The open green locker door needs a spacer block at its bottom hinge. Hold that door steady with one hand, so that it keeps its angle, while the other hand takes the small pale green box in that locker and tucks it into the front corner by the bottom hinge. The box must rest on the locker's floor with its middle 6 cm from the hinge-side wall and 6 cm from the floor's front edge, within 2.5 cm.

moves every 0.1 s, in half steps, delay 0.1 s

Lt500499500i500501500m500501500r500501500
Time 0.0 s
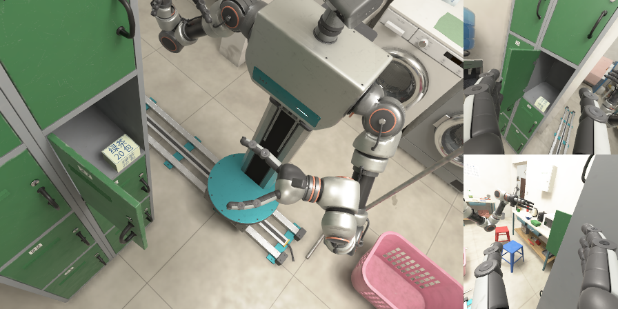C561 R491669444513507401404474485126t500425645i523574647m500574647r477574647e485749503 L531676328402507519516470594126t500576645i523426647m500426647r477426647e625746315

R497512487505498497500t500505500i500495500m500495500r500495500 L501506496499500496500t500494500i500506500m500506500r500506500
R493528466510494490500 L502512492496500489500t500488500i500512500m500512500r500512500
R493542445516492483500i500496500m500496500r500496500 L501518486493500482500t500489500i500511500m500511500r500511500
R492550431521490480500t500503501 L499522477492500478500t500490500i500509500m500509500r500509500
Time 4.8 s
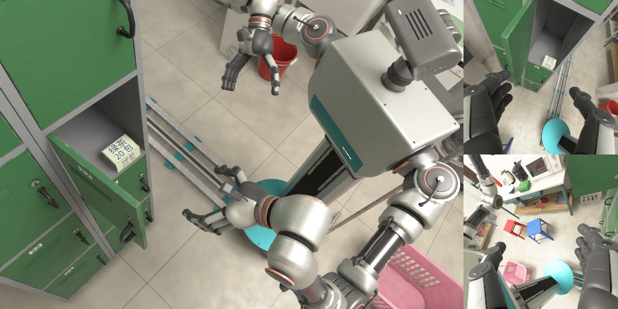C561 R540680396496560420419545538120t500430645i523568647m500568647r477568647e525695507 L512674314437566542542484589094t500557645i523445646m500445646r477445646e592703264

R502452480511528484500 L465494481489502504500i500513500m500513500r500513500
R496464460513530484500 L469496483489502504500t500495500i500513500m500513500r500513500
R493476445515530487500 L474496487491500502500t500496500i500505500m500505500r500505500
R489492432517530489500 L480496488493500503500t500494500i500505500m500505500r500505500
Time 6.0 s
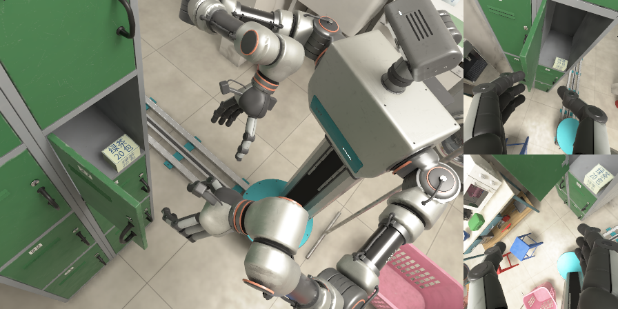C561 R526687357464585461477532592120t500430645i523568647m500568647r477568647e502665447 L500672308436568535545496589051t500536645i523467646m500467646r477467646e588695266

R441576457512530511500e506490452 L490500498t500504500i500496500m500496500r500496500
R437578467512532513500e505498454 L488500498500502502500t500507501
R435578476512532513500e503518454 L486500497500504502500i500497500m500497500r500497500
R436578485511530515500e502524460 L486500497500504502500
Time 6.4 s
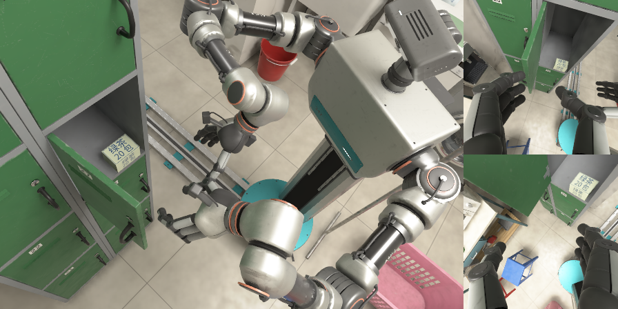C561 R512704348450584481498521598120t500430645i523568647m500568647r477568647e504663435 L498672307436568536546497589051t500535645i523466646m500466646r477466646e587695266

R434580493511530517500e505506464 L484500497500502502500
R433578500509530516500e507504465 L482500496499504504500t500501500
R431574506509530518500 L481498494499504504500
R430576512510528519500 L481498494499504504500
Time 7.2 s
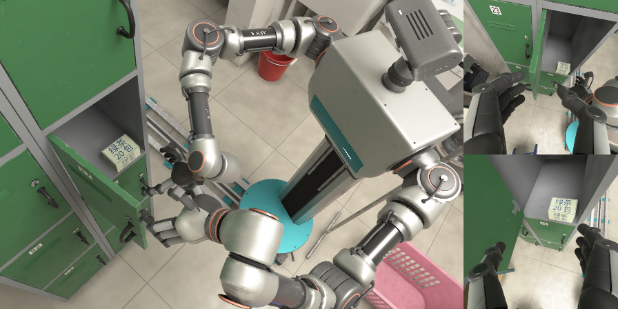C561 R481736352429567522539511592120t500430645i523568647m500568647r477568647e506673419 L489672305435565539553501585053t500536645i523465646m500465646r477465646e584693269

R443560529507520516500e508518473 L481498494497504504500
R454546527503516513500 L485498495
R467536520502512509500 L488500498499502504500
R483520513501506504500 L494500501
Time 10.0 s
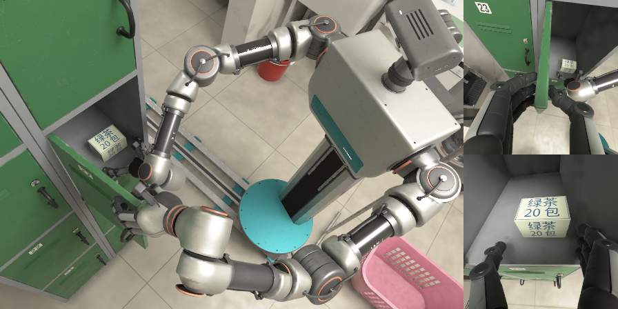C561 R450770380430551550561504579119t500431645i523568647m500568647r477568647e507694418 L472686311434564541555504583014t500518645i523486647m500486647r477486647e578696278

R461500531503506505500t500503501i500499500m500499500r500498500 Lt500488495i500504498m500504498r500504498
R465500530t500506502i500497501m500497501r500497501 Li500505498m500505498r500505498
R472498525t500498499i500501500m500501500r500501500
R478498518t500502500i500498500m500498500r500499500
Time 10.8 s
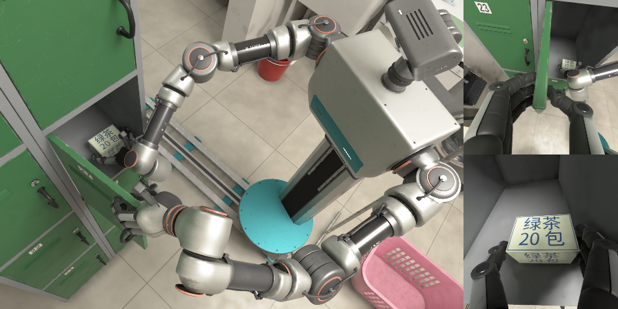C561 R439770389431549553563504578111t500436646i523565647m500565647r477565647e506694422 L472686311434564541555504583012t500515644i523486646m500486646r477486646e578696278

Rt500497499i500500499m500501499r500500499
Rt500500499i500499499m500499499r500499499
Rt500502498i500497499m500497499r500497499
Rt500503499i500496500m500496500r500495500
Rt500503500i500495500m500495500r500495500
Rt500502500i500495500m500495500r500495500
Rt500502500i500495500m500495500r500495500
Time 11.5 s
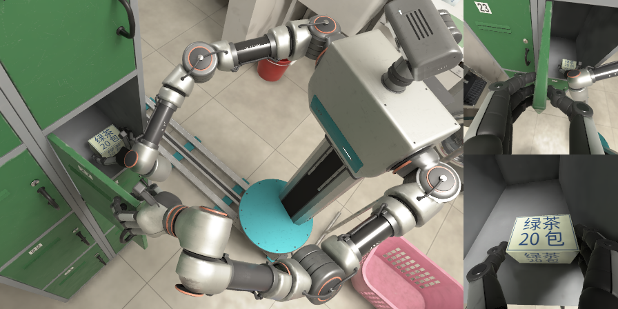C561 R439770389431549553563505578106t500438645i523561647m500561647r477561647e506694422 L472686311434564541555504583012t500515644i523486646m500486646r477486646e578696278

Rt500503500i500495500m500495500r500495500
Rt500503500i500495500m500495500r500495500
Rt500498500i500499500m500495500r500499500
Rt500502500i500499500m500499500r500499500
Rt500507502i500497501m500498501r500497501
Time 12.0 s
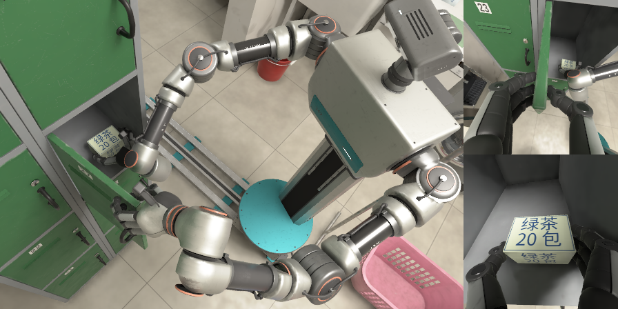C561 R439770389431549553563504578100t500438645i523556646m500555646r477556646e506694422 L472686311434564541555504583012t500515644i523486646m500486646r477486646e578696278

Rt500509502
R500498498t500509501i500495500m500495500r500495500
R501494494i500494500m500494500r500494500
R500488488t500506500
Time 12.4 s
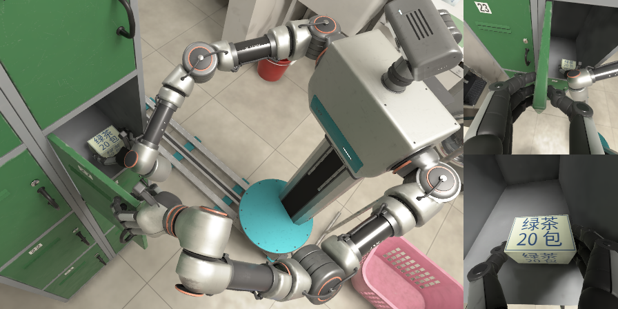C561 R440770389431549553563504578097t500441645i523556646m500556647r477556646e506694422 L472686311434564541555504583012t500515644i523486646m500486646r477486646e578696278

R499486477500498500500
R495488464
R491492455500496500500
R485498452
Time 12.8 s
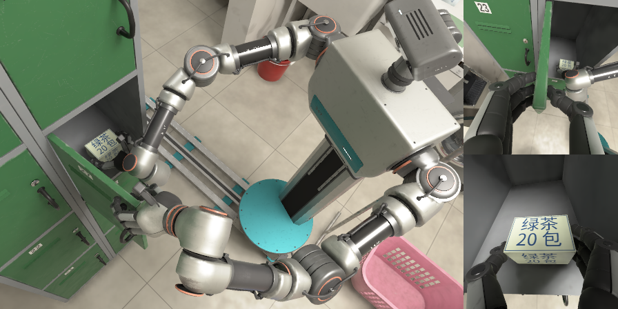C561 R439767383430549552562504579097t500441645i523555646m500555646r477555646e507694418 L472686311434564541555504583012t500515644i523486646m500486646r477486646e578696278

R481502451
R481504453500498500500
R483508462
R486510470500498502500
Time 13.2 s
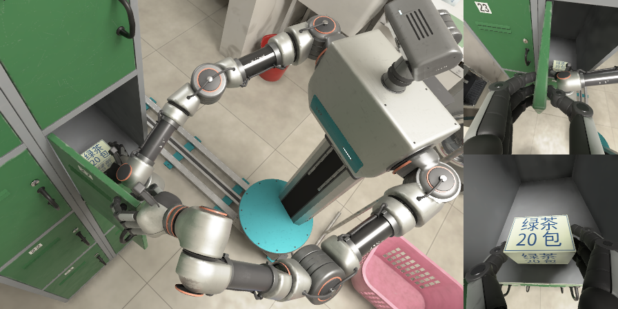C561 R435768372430550551561504579097t500441645i523555646m500555646r477555646e513698406 L472686311434564541555504583012t500515644i523486646m500486646r477486646e578696278

R490510481
R492506488
hold
hold
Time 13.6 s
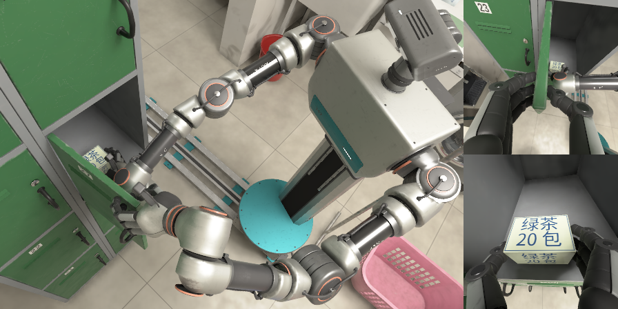C561 R432770369429549551560505580097t500441645i523555646m500555646r477555646e519702398 L472686311434564541555504583012t500515644i523486646m500486646r477486646e578696278

hold
R500500500t500505501i500497500m500497500r500496500
Rt500502500i500499500m500499500r500499500
Rt500499500i500501500m500501500r500501500
Rt500499500i500501500m500501500r500501500
Rt500498500i500502500m500502500r500502500
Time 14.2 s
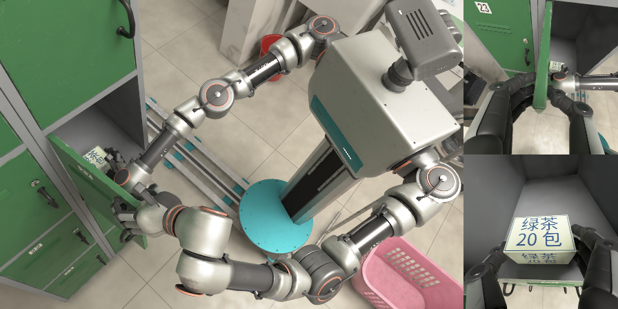C561 R432770369429549551560505580100t500439644i523557646m500557646r477556646e519702397 L472686311434564541555504583012t500515644i523486646m500486646r477486646e578696278

Rt500498500i500502500m500502500r500502500
Rt500496500i500504500m500504500r500504500
Ri500503500m500503500r500503500
Rt500499500i500503500m500503500r500503500
Rt500501500
R500498500i500501500m500501500
R493486507500500502500
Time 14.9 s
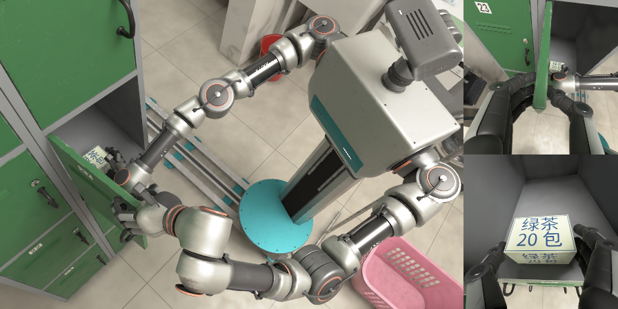C561 R432770369429549551560505580107t500436644i523561646m500561646r477561646e519702397 L472686311434564541555504583012t500515644i523486646m500486646r477486646e578696278

R487474512495500503500
R485472511488500510500
R486472507483500515500
R488476500480500516500
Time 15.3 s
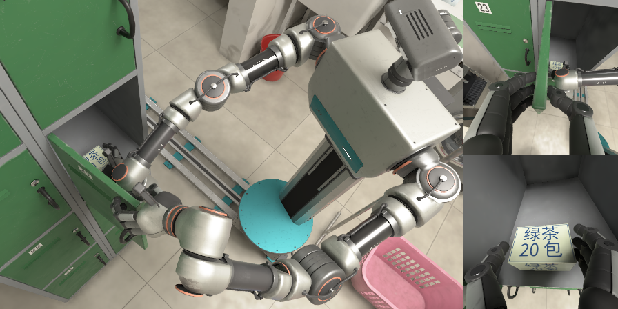C561 R430765370427548548560511579107t500436644i523561646m500561646r477561646e515698403 L472686311434564541555504583012t500515644i523486646m500486646r477486646e578696278

R488480491480500518500
R488486487479500520500
R491488486480500518500
R490490488480500516500
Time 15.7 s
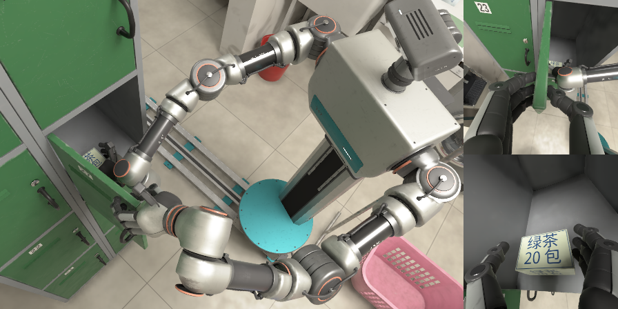C561 R427761369421545541557531576107t500436644i523561646m500561646r477562646e512694408 L472686311434564541555504583012t500515644i523486646m500486646r477486646e578697278

R492492490483498513500 Lt500491497i500506498
R493494494490498510500e498490498
R496496497494500507500e502490490
R499498496
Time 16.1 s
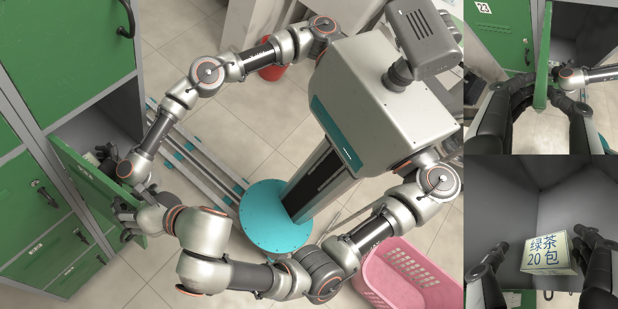C561 R425759367416541535552546572107t500436644i523561646m500561646r477562646e511693408 L472686311434564541555504583012t500515644i523486646m500486646r477486646e578697278

hold
hold
hold
R509492506 Lt500495498i500503499m500503499r500503499
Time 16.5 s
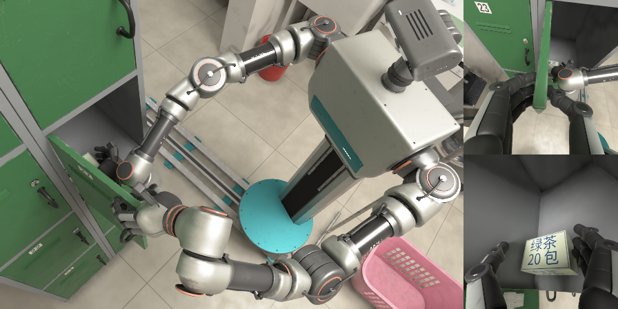C561 R425759366415540535552547571107t500436644i523561646m500561646r477562646e511692407 L472686311434564541555504583012t500515645i523486646m500486646r477486646e578697278

R520482512 Lt500501500i500501500m500501500r500501500
R531472510 Li500499500m500499500r500499500
R540464502 L502498500t500501500i500498500m500498500r500498500
R544460495 L507492495t500502500i500497500m500497500r500497500
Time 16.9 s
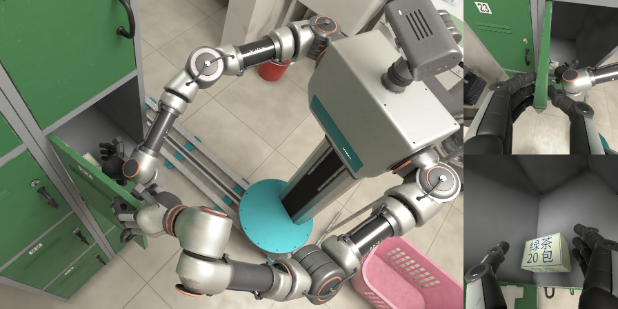C561 R430754368415540535552547571107t500436644i523561646m500561646r477562646e509688412 L472686311434564541555504583014t500517645i523485647m500485646r477485646e578697278

R546460485 L515484489t500503500i500497500m500497500r500497500
R545460479 L526474481t500508500i500492500m500491500r500492500
R546462475 L535466477t500513500i500487500m500486500r500487500
R547464471 L541458472t500516500i500484500m500484500r500484500
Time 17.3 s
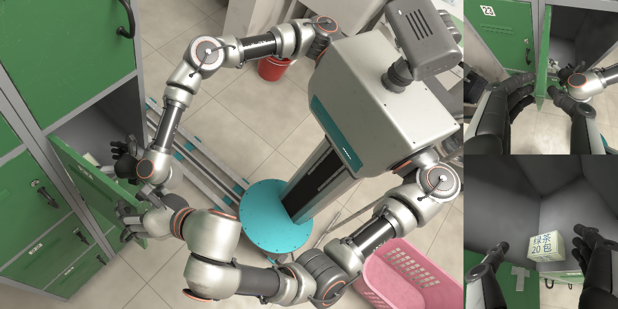C561 R440745364415540535552547571107t500436644i523561646m500561646r477562646e507680414 L476681308434564541555504583025t500522645i523479647m500479646r477480646e579696276

R545468470 L545454470498500498500
R541474472 L547454471t500508500
R536480473 L546456475r500497500e514490482
R527484479 L539464481e511492486
